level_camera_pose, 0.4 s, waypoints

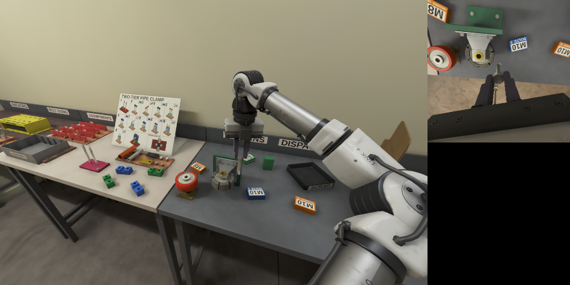R 90 294 440, 0 100 0, 100 0 1, 20. Base. Camera 515, 0 49 87, 100 0 0
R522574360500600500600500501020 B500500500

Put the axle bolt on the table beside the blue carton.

R533591354500600500600500493000
